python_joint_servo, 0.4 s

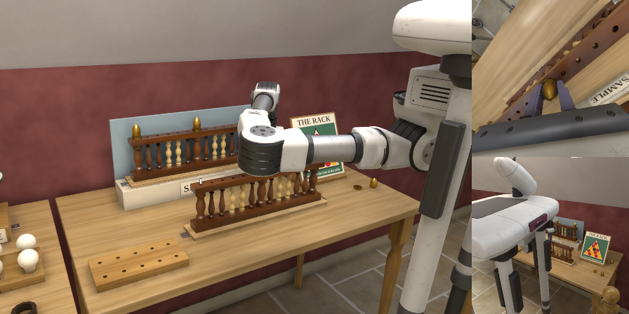R joints -67 89 83 119 87 97 170, 661 57 176, 0 0 -100, 67 74 0, 27. Torso joints 636. Base. Camera -121 853 635, 70 -61 -36, -65 -76 3
arm.servo_j([-1.167, 1.561, 1.447, 2.076, 1.522, 1.686, 2.963])
arm.gripper.move(0.027)
torso.move(0.636)
base.move(0.000, 0.000, 0.000)

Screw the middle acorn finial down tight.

arm.servo_j([-1.166, 1.559, 1.447, 2.079, 1.523, 1.687, 2.972])
arm.gripper.move(0.042)
